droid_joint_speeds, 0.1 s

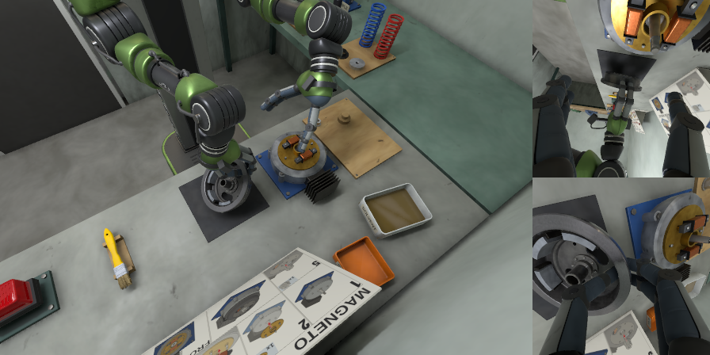R joints -13 18 81 -13 -104 -69, 566 -73 86, 7 43 -90, 16 89 44, 0, tips 0 -8 144, 12 9 145, -12 9 145. L joints -2 4 102 31 -63 -162, 551 59 163, -3 -65 -76, 100 3 -6, 126, tips 0 76 146, 12 -74 147, -12 -74 147. Torso joints 716. Base. Camera 884 -219 665, -40 28 -87, 54 84 1

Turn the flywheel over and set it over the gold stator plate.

[0.26, -0.10, 0.15, 0.62, 0.14, -0.13, 1.00, 0.000, 0.000, 0.000, 0.000, 0.000, 0.000, 0.000, 0.000, 0.000, 0.00, 0.00, 0.00, 0.00, 0.00, 0.00, 0.00, 0.000, 0.000, 0.000, 0.000, 0.000, 0.000, 0.000, 0.000, 0.000, 0.000, 0.000, 0.000, 0.00]
